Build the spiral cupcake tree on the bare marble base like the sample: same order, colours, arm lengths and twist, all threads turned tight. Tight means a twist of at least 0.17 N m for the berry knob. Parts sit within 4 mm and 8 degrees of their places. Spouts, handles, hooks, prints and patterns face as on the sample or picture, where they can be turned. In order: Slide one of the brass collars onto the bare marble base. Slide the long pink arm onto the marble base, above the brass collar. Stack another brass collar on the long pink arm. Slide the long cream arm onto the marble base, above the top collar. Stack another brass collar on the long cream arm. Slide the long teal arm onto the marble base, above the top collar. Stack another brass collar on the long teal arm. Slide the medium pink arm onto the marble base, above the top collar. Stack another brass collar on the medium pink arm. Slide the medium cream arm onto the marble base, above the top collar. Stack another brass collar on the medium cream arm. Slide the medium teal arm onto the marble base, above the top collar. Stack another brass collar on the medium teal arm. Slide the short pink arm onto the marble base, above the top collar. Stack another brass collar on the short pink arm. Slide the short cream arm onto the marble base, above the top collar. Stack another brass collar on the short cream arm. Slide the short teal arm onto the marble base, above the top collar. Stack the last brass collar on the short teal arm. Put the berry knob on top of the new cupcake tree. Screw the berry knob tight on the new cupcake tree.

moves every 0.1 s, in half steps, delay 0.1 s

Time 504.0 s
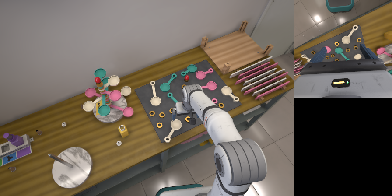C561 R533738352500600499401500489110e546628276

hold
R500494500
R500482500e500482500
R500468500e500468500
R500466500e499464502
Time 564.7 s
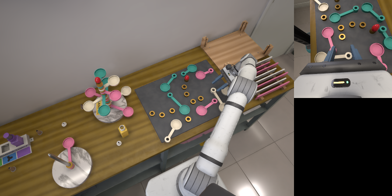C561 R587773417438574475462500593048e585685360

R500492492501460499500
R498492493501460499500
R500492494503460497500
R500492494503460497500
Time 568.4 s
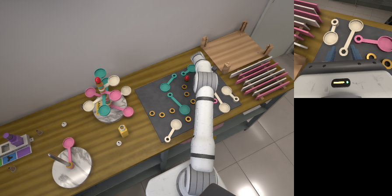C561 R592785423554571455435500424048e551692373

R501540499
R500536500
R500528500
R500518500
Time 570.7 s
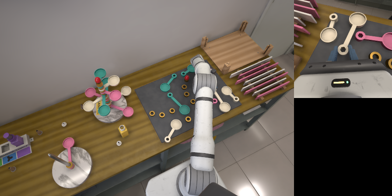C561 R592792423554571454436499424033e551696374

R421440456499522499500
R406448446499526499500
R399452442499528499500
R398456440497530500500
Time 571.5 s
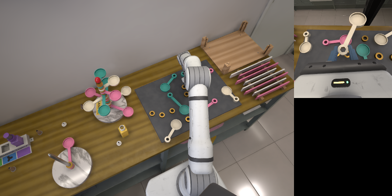C561 R558770403537570439414500448033e538673366

R395462441497532500500
R392462441497532500500
R393460442497532500500
R393460442497532500500
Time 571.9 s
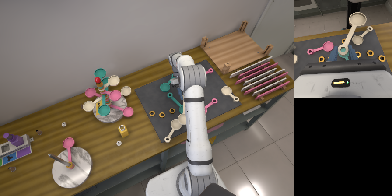C561 R537763392524569431405500467033e531664360

R395458441497532500500
R395458441499532501500
R395456443499534501500
R395454443499534501500
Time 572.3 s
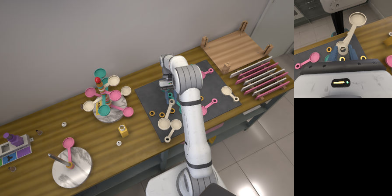C561 R519756381511568427401500485033e525655353

R396452445499534501500
R395452443499534501500
R396452445499536501500
R396452445500536500500
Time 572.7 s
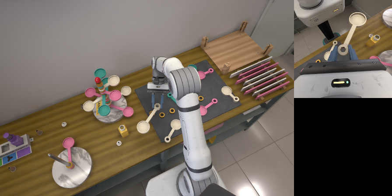C561 R496745369492568427401500511033e520646343

R398454446500536500500
R396454445500536500500
R394458445501536501500
R394460445501534501500
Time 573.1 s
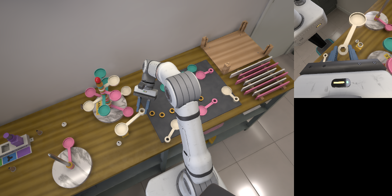C561 R478737359478568430405501531033e517638332

R395464443501532501500
R395466443500532500500
R395466443500534500500
R393468442500534500500
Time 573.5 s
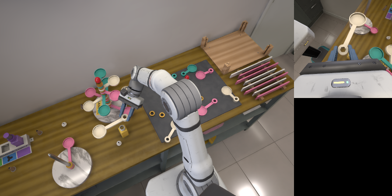C561 R455729346461569439416501554033e515631319

R393470442501532501500
R392472444501530501500
R394472445500530503500
R395472443499532501500
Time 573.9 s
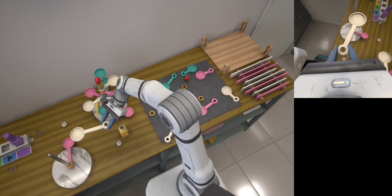C561 R437724336451570448428501569033e512627308

R395474443500532500500
R395474443500530500500
R392476444501530501500
R392478444501530501500
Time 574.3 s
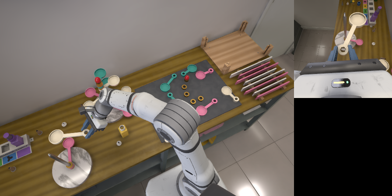C561 R414719323441570460445501584033e510626300

R393480442501530501500
R395482443500528500500
R395488446500526500500
R402494450500524500500
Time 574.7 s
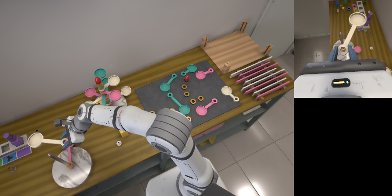C561 R393715312434571473463501593033e504626293

R424508462501516501500
R451520477500508503500
R475524491
R489518498
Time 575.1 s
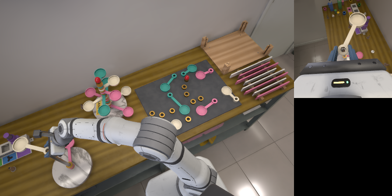C561 R378716304432571481474500597033e495629291

hold
R500502500
R500500500
hold
hold
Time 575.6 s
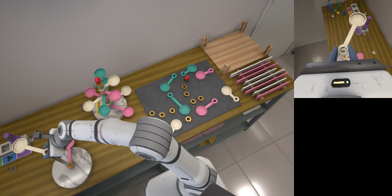C561 R376719304432570481474501597033e493631291

R497508497
R494518497
R494526497
R497528497
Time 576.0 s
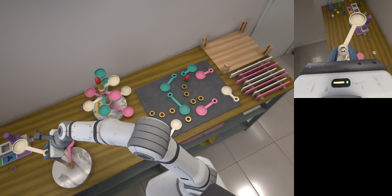C561 R376721303432570481474501597033e492631291

R500528497
R500528500
R500530500
R500536500
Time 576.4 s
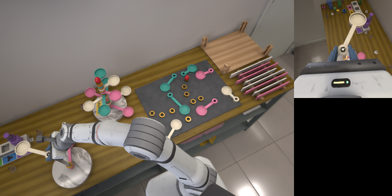C561 R375727303432570481474501597033e489633292

R500554500
R500572500
R500586500
R499590501
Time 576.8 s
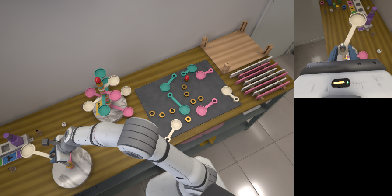C561 R376737303432570481474501597033e485636293

R500592500
R500594500
R500594500
R500592500
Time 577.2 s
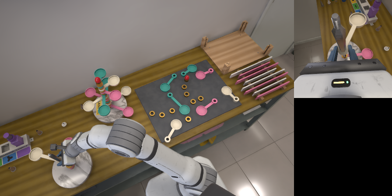C561 R375757303431570481474501597033e475644296

R500590500
R500588500
R500574500
R500554500
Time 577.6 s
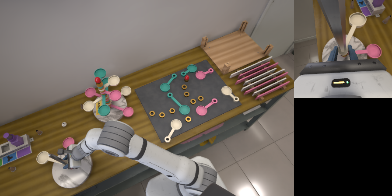C561 R375773303431570481474501597033e465655299

R500532500
R500518500501500499500
hold
hold
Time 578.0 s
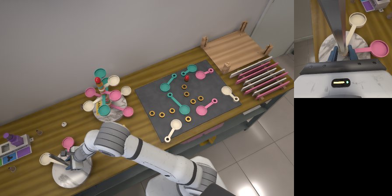C561 R375781303432571482474500597033e461660300

R500502500500500500511
hold
hold
hold
hold
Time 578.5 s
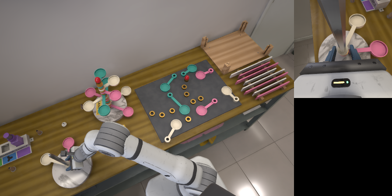C561 R375782303432571482474500597044e461660300

hold
R517488505
R535478509
R553466515
R563464519500500500504
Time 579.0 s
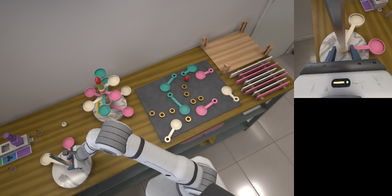C561 R378780304432571482474500597044e463658301

R577464528500496497500
R590466540500490497500
R596472551500486497500
R598478558501486496500
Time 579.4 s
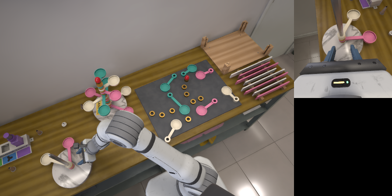C561 R396772311433571479471500596048e473649305

R597482560501486496500
R597480560501486496500
R595478561500488497500
R595476561501490499500
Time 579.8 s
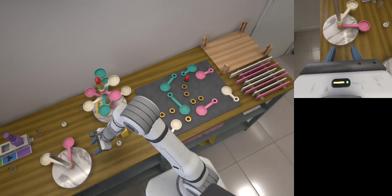C561 R412768321436573474463500593048e485643313

R594474560500490500500
R594470560500492500500
R594470560499494501500
R594472560499494501500
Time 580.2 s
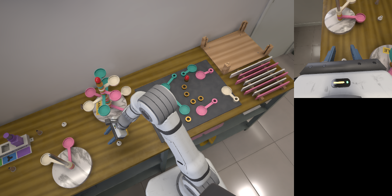C561 R434762334438573470456500590048e498638320

R594478563
R593484567499496501500
R592492569499496501500
R589502572499494501500
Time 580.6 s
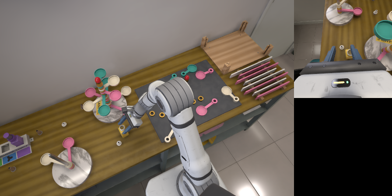C561 R452758347438571467454501589048e510636325

R586514575499494501500
R582524576500494500500
R579534576500492500500
R575544575500492500500
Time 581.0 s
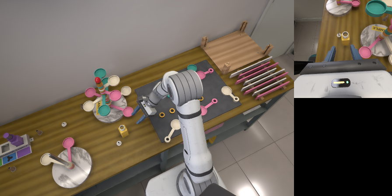C561 R469761362439570464450501587048e519639335

R571554574500492500500
R565560572500492500500
R559566563501492499500
R548568554501494499500
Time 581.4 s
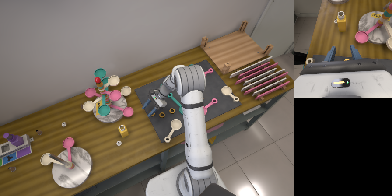C561 R483772376441570460445501583048e526650349

R530562535
R512552516
R503534503
R500522500
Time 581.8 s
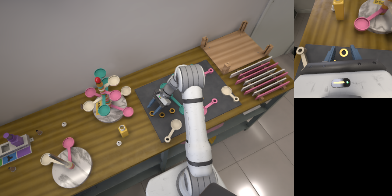C561 R488784382442570459443501582048e529662359

hold
hold
hold
hold
R499514499
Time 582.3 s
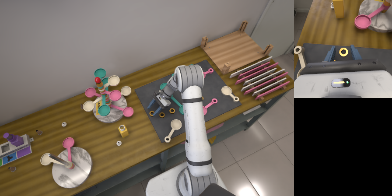C561 R488785383442570459443500582048e529664360

R500530500
R500540500
R501536501
R501528499
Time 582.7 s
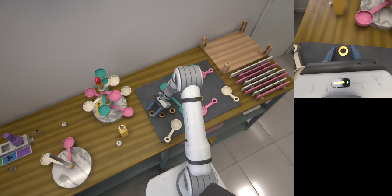C561 R488791383442570459443501582048e529667362

R500518500
R500508500
hold
hold
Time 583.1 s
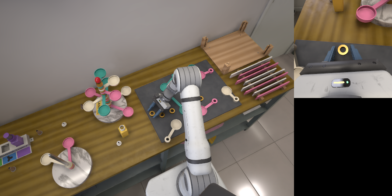C561 R488794383442570459443500582048e528670364

R499500499500500500479
hold
hold
hold
hold
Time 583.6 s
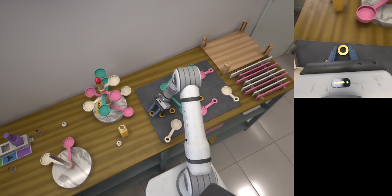C561 R488794382442570459443501582033e528670364

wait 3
R501476499
R499454499
R482430487
R462422471500498500500
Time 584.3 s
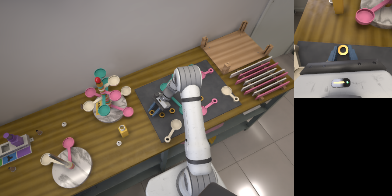C561 R488790382442570460443500582033e528667362

R441420458
R428422449
R421428445
R419430444
